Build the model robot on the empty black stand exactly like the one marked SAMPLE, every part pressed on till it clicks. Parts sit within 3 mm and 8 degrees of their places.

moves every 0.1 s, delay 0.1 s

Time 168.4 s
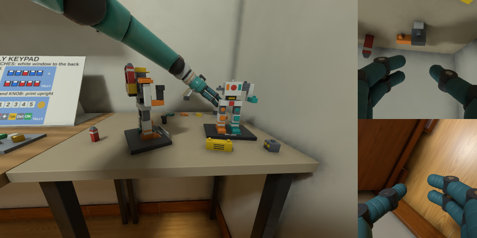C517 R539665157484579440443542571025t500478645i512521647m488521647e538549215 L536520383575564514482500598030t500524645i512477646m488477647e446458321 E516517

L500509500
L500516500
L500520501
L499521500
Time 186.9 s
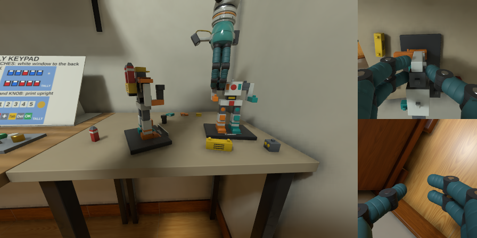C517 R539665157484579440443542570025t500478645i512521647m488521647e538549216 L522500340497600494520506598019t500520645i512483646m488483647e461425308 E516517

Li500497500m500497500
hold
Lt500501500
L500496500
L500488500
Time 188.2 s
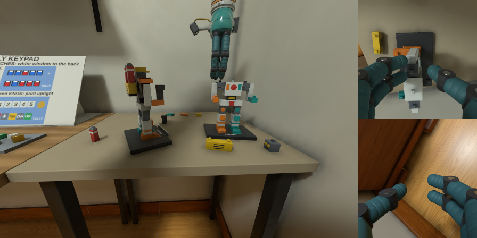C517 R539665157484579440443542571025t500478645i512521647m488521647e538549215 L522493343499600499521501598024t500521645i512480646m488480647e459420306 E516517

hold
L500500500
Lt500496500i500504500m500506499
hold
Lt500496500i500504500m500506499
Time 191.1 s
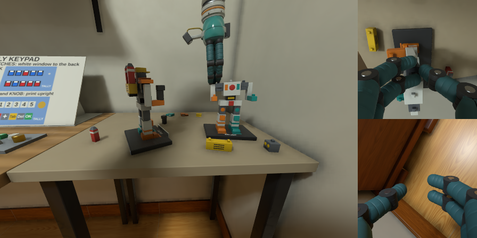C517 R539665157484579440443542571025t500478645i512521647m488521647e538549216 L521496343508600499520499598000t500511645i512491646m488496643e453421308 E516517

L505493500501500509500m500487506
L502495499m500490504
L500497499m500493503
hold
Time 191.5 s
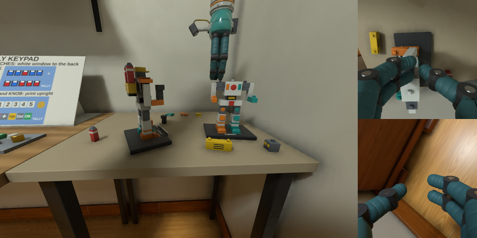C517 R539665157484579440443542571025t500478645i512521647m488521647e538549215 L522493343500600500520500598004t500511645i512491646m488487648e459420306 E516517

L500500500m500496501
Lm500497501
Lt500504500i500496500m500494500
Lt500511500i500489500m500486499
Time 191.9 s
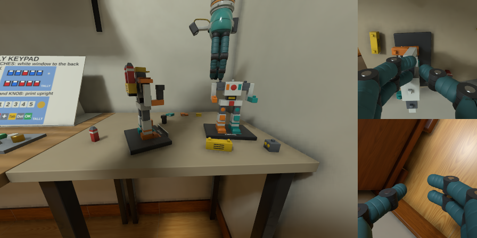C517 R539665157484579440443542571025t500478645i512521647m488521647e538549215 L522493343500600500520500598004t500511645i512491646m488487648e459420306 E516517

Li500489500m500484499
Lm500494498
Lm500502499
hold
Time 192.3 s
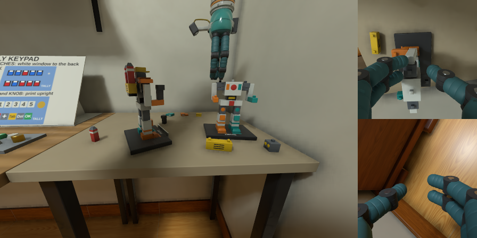C517 R539665157484579440443542571025t500478645i512521647m488521647e538549215 L522493343500600500520500598026t500521645i512480646m488476647e459420306 E516517

hold
L501499497500501500500
L501498495m500501500
L501498494500502500500
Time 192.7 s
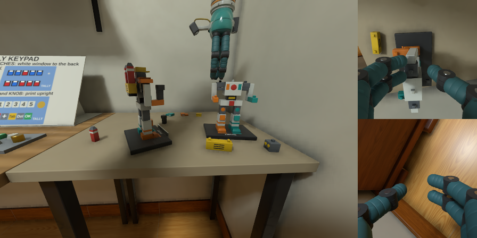C517 R539665157484579440443542571025t500478645i512521647m488521647e538549215 L522493342500600500521500598025t500521645i512479646m488479647e458420306 E516517

L501500494500502500500
L501506496
L500513499
L500517500
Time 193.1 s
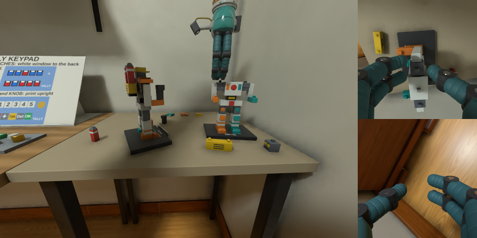C517 R539665157484579440443542571025t500478645i512521647m488521647e538549215 L523495340500600500523500597025t500521645i512479646m488479647e458420306 E516517

L500516500
L500509500
L500503500
hold
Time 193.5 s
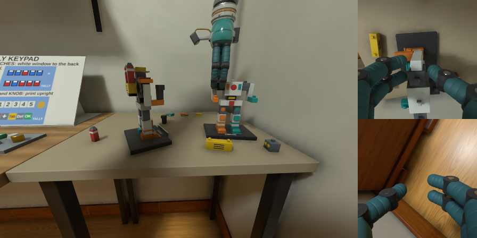C517 R539665157484579440443542571025t500478645i512521647m488521647e538549215 L523500340500600500523500597025t500521645i512479646m488479647e459422307 E516517

Lt500495500i500505500m500505500
hold
Lm500505500
Lt500495500i500505500m500506500
Lt500495499i500503499m500504499
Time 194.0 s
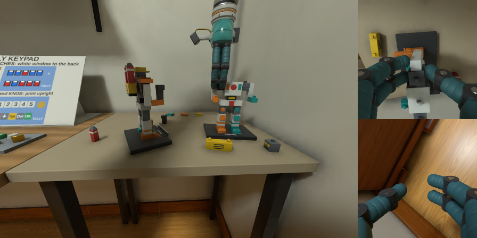C517 R539665157484579440443542571025t500478645i512521647m488521647e538549215 L523500340500600500523500597016t500517646i512484647m488484647e459422307 E516517

Lt500485493i500511495m500512495
Lt500475487i500518492m500519491
Lt500476487
Lt500476488i500518493m500520491
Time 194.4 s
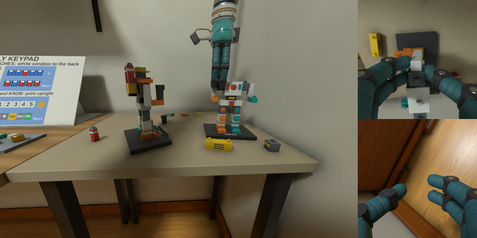C517 R539665157484579440443542571025t500478645i512521647m488521647e538549215 L523500340500600500523500597012t500515645i512485646m488485647e459422307 E516517

Lt500476487i500519492m500521490
Lt500475487
hold
hold
L500498500
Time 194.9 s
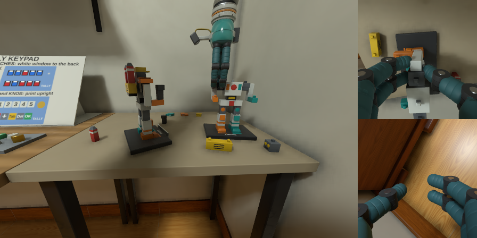C517 R539665157484579440443542571025t500478645i512521647m488521647e538549215 L523500340500600500523500597012t500515645i512486646m488485646e459422307 E516517

L500496500
L500496500
hold
hold
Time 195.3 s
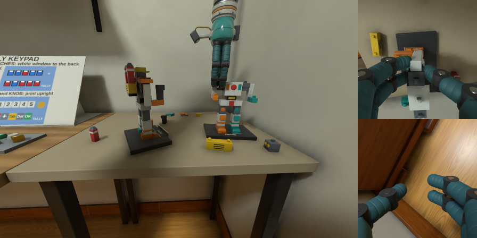C517 R539665157484579440443542571025t500478645i512521647m488521647e538549215 L523498340500600500523500597012t500515645i512486646m488485646e458421307 E516517

hold
L500498500
L500497500
L500497500
hold
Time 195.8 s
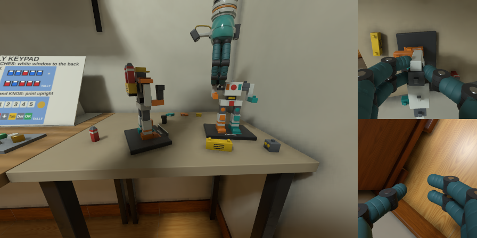C517 R539665157484579440443542571025t500478645i512521647m488521647e538549215 L523497340500600500523500597012t500515645i512486646m488485646e458421306 E516517

hold
hold
L500501501496499502500
L501502502493499504500
L501505501494499503500
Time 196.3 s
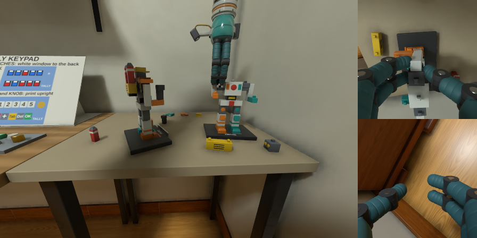C517 R539665157484579440443542571025t500478645i512521647m488521647e538549215 L523498340498600496522504597012t500515645i512486646m488485646e461424307 E516517

L500506500
L500506500
L500505500
hold
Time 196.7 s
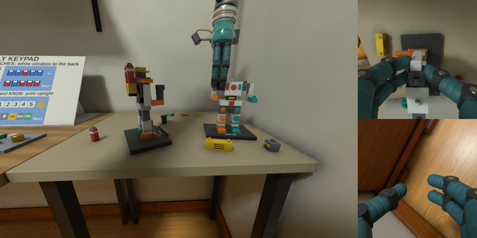C517 R539665157484579440443542571025t500478645i512521647m488521647e538549215 L523500340496600492521508597012t500515645i512486646m488485646e462426308 E516517

hold
Lt500481491i500515494m500517493
Lt500493497i500505498m500506498
Lt500501500i500499500m500499500
Lt500502500i500498500m500498500
Lt500503500i500497500m500497500
Lt500503500i500497500m500497500
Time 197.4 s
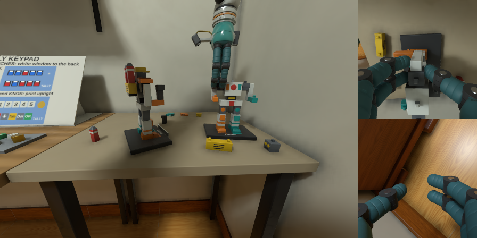C517 R539665157484579440443542571025t500478645i512521647m488521647e538549215 L523500340496600493521508597017t500517645i512484646m488483647e462426308 E516517

hold
Lm500498500
L500499500t500502500i500498500
L500492500e501494496
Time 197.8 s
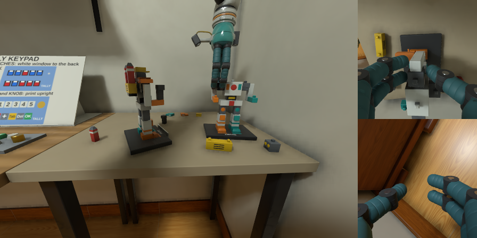C517 R539665157484579440443542571025t500478645i512521647m488521647e538549215 L523500340496600493521508597022t500520645i512481646m488480647e462426308 E516517

L500485500
L500482500t500501501
L500485500
L501490497502500499500
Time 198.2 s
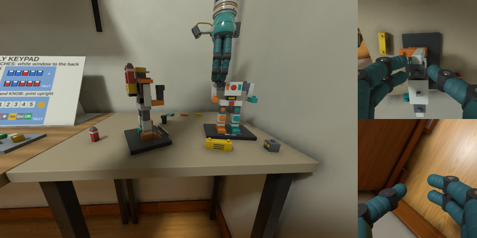C517 R539665157484579440443542570025t500478645i512521647m488521647e538549215 L523494340496600493521508597025t500522646i512480646m488480647e462423306 E516517

L502497494504500498500
L503500493505500497500
L503501493504500497500
L501501496503500499500
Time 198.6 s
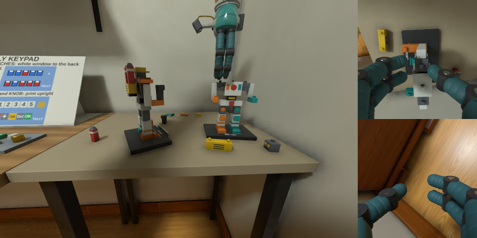C517 R539665157484579440443542571025t500478645i512521647m488521647e538549215 L524493338500600499522501598025t500522646i512480646m488480647e459419305 E516517

L500501499501500500500
hold
Lt500495500i500503501m500504500
Lt500494500i500504501m500505500
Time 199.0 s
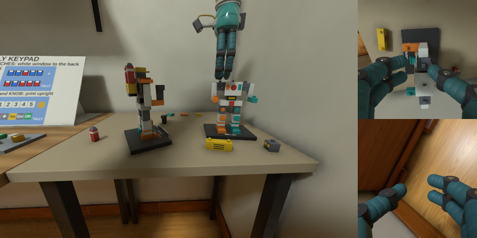C517 R539665157484579440443542571025t500478645i512521647m488521647e538549215 L524493337500600500522500598025t500522646i512480646m488480647e459418304 E516517

Lt500494500m500505500
Lt500494500i500506500m500505500
Lt500494500i500506500m500505500
Li500506500m500505500
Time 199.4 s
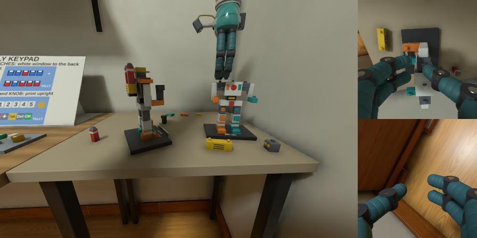C517 R539665157484579440443542571025t500478645i512521647m488521647e538549215 L524493337500600500522500598010t500513646i512486647m488486647e459418304 E516517

Lt500496499i500503499m500503499
Lt500490496i500508497m500508497
Lt500500499i500502500m500502500
Lt500502501
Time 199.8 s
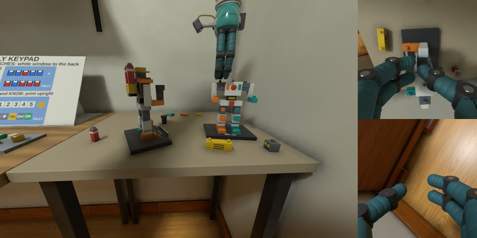C517 R539665157484579440443542571025t500478645i512521647m488521647e538549215 L524493337500600500522500598000t500506644i512492645m488492645e459418304 E516517

hold
hold
L500501500
L500503500
L498508500500500497500
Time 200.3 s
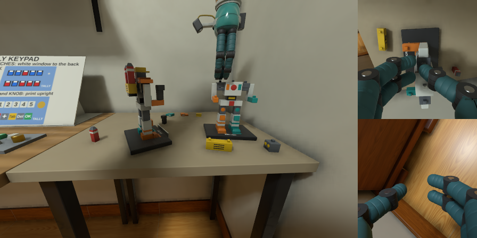C517 R539665157484579440443542571025t500478645i512521647m488521647e538549215 L524493337500600500522500598003t500511646i512490647m488491647e459418305 E516517

L496511501499500494500
L495512500499500494500
L495515500499500495500
L497515499498500497500t500504502
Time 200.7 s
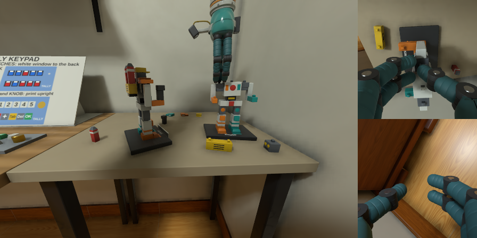C517 R539665157484579440443542571025t500478645i512521647m488521647e538549215 L523496338508600500521498598000t500507644i512490647m488491647e453418306 E516517

L498513499498500501500
L502505499499500507500t500505503
L505496498500500511500t500506503
L505494498500500508500t500506503
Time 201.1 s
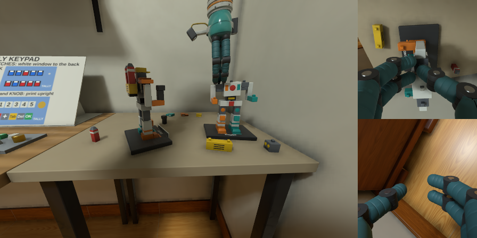C517 R539665157484579440443542570025t500478645i512521647m488521647e538549215 L523495338505600500522499598001t500509645i512490647m488491647e457419305 E516517

L501495499t500504502
L499496500t500500501
L500498500t500498499
Lt500497499
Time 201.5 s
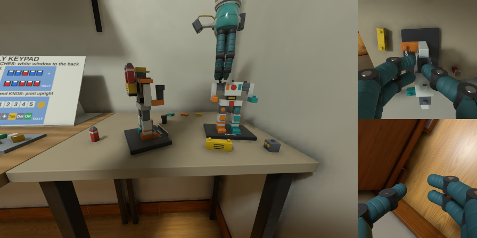C517 R539665157484579440443542571025t500478645i512521647m488521647e538549215 L524493337500600500521500598006t500513647i512490647m488491647e459418305 E516517

hold
Lt500502499i500496500m500496500
Lt500510500i500489500m500489500
Lt500510500
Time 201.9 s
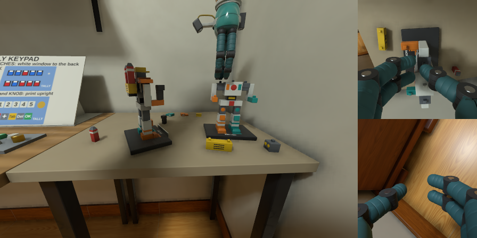C517 R539665157484579440443542571025t500478645i512521647m488521647e538549215 L524493337500600500521500598009t500514646i512487647m488487647e459418305 E516517

Lt500508500
hold
hold
hold
L498499503
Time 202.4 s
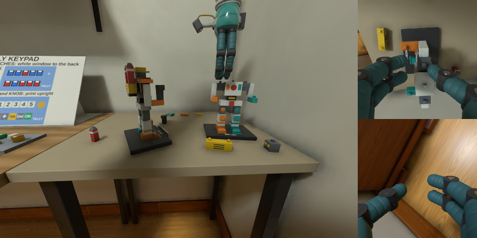C517 R539665157484579440443542571025t500478645i512521647m488521647e538549215 L524493337500600500521500598025t500522646i512480647m488480647e459418305 E516517

L497498505500501500500
L496499507
L497500506500501500500
L498506504500501500500
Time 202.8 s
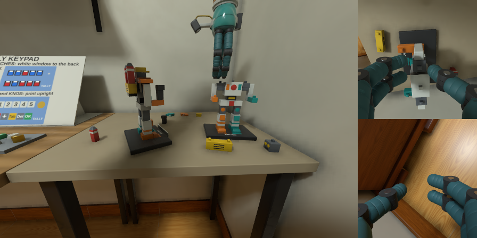C517 R539665157484579440443542571025t500478645i512521647m488521647e538549215 L523493340500600500523500597025t500522646i512480647m488480647e458419305 E516517

L500513501
L500517500
L500515500
L500510500
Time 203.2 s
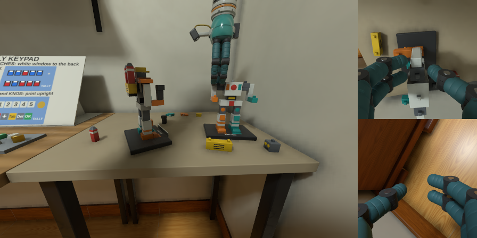C517 R539665157484579440443542570025t500478645i512521647m488521647e538549215 L522499340500600500523500597025t500522646i512480647m488480647e458422307 E516517

hold
hold
Lt500495500i500505500m500504500
Lt500494500i500506500m500505500
Lm500505500
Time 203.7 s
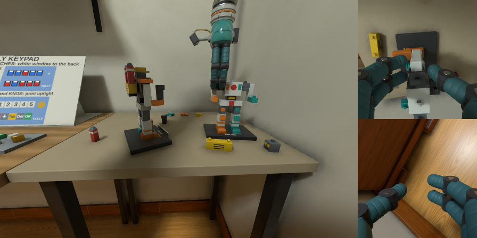C517 R539665157484579440443542571025t500478645i512521647m488521647e538549215 L522500340500600500523500597024t500521646i512480647m488480647e458422307 E516517

Lt500495500i500505500m500505500
Lt500494498i500505498m500504499
Lt500484492i500513494m500512495
Lt500476487i500519491m500518492
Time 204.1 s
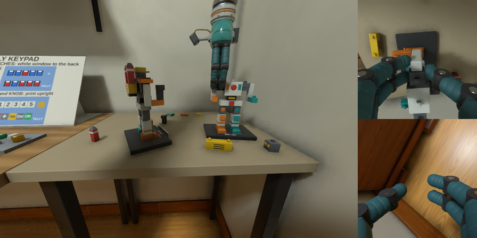C517 R539665157484579440443542571025t500478645i512521647m488521647e538549215 L522500340500600500523500597014t500516646i512485647m488484647e458422307 E516517

Lt500479490i500516493m500516493
Lt500479490i500517493m500516493
Lt500478490i500518493m500517493
hold
L500499500
L500497500
L500496500
L500496500t500479490i500517493m500516493
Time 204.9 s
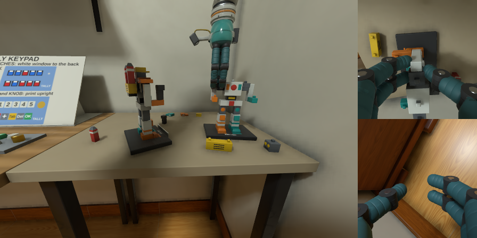C517 R539665157484579440443542570025t500478645i512521647m488521647e538549215 L522499340500600500523500597012t500515645i512486647m488485646e458422307 E516517

L500497500
Lt500480491i500516494m500515494
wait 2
L500501500
L500503500t500486494i500511496m500511496
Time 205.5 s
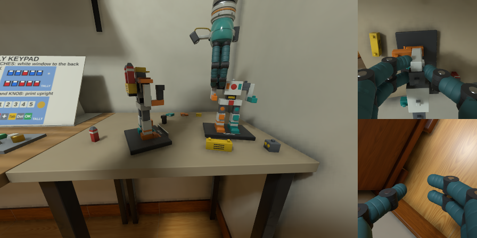C517 R539665157484579440443542570025t500478645i512521647m488521647e538549215 L523499340500600500523500597013t500515645i512486647m488485646e458422307 E516517

L500504500t500495498i500504499m500504499
L501504500t500501500i500499500m500499500
Lt500502500i500498500m500498500
L502502499t500503500i500497500m500497500
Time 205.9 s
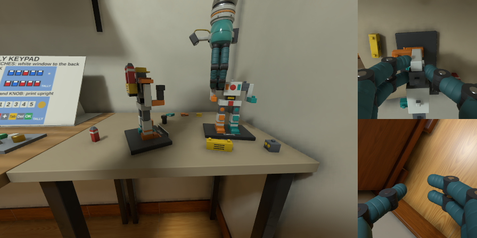C517 R539665157484579440443542571025t500478645i512521647m488521647e538549215 L522500340500600500523500597016t500517646i512484647m488483647e458422307 E516517

L501495499t500504500i500496500m500496500
L500485499500499500500t500506500i500494500m500493500e500492494
L503474497500494500500m500495500e502488491
L508470492500487500500m500498500e504488491
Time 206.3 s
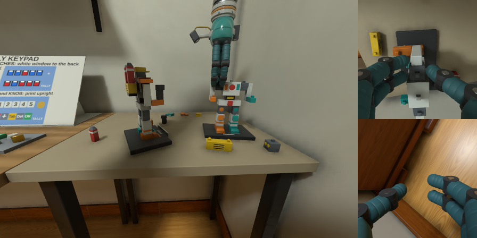C517 R539665157484579440443542570025t500478645i512521647m488521647e538549216 L523495340500600500521500598025t500522646i512480647m488478647e459419305 E516517

L517480483500473500500t500503500i500497500m500498500e509494493
L525493475500459500500t500502500e517496491
L529503472500453500500e522498490
L529507472500453500500e524499489
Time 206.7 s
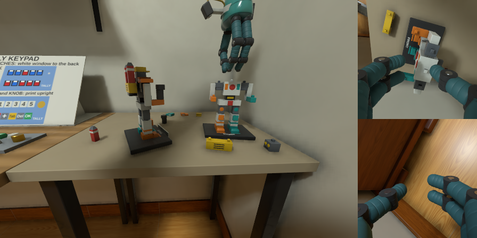C517 R539665157484579440443542571025t500478645i512521647m488521647e538549216 L531489332500600501474499597032t500525646i512476647m488476647e465417301 E516517

L528512473499453500500e524503490
L528513473500453499500e524503489
L527517474500453500500
L524523476500454500500
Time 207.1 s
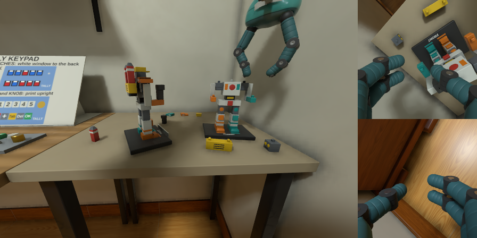C517 R539665157484579440443542570025t500478645i512521647m488521647e538549216 L544494320499600501418499557032t500525646i512476647m488476647e477418296 E516517

L518533483500463499500
L511542490500474499500
L504542496500486500500
L501536499500496500500
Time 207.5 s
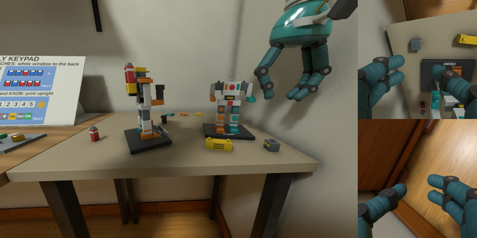C517 R539665157484579440443542571025t500478645i512521647m488521647e538549216 L550509313499600501401499510032t500525646i512476647m488476647e485423293 E516517

L500527500
L499519500
L500509500
hold
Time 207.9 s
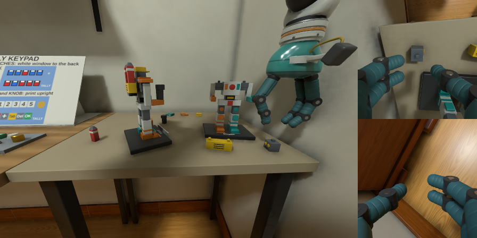C517 R539665157484579440443542571025t500478645i512521647m488521647e538549216 L550520313499600501400499509032t500525646i512476647m488476647e487427294 E516517

L500500500
hold
L500501500
L500510500
L500520500
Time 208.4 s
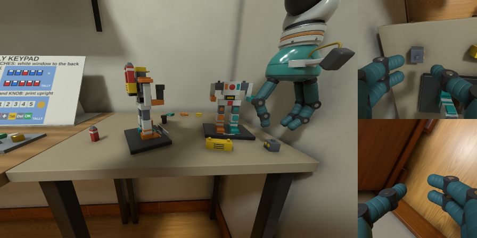C517 R539665157484579440443542571025t500478645i512521647m488521647e538549216 L550522313499600501400499509032t500525646i512476647m488476647e487428295 E516517

L500525500
L500524500
L500519500
L500513500
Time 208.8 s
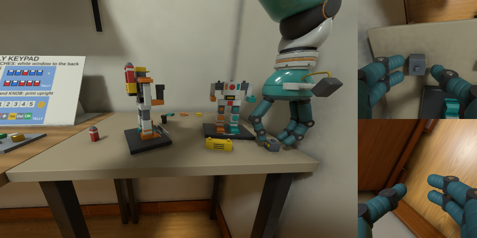C517 R539665157484579440443542570025t500478645i512521647m488521647e538549216 L550532313499600500400499509032t500525646i512476647m488476647e490434296 E516517

L500506500
hold
hold
Lt500491500i500506500m500506500
Lt500490500
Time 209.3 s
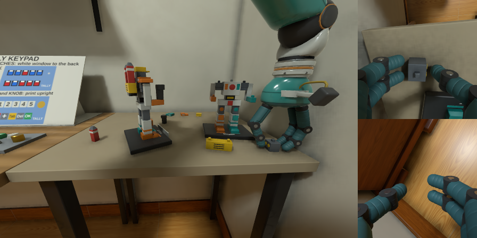C517 R539665157484579440443542571025t500478645i512521647m488521647e538549216 L550533313499600501400499509030t500524646i512477647m488476647e490435296 E516517

Lt500495500i500506500
Lt500495500i500506500m500506500
Lt500499499i500502499m500503499
Lt500488496i500508497m500508497
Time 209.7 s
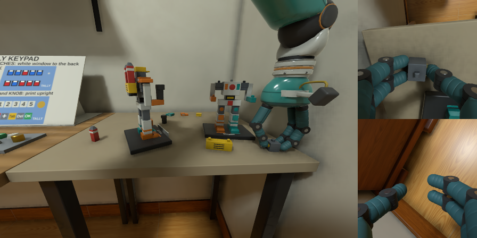C517 R539665157484579440443542571025t500478645i512521647m488521647e538549216 L550533313499600501400499509019t500518646i512482647m488482647e490435296 E516517

Lt500479490i500514494m500514494
Lt500476488i500517493m500517493
Lt500478489i500517493
Li500518493
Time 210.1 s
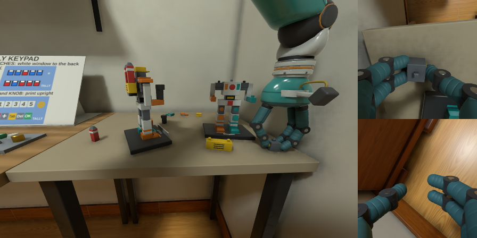C517 R539665157484579440443542571025t500478645i512521647m488521647e538549216 L550533313499600501400499509016t500515645i512482647m488482646e490435296 E516517

Lt500478490m500518493
Lt500478489i500519492
hold
L500496500
L500489500
L501478500
L501467499
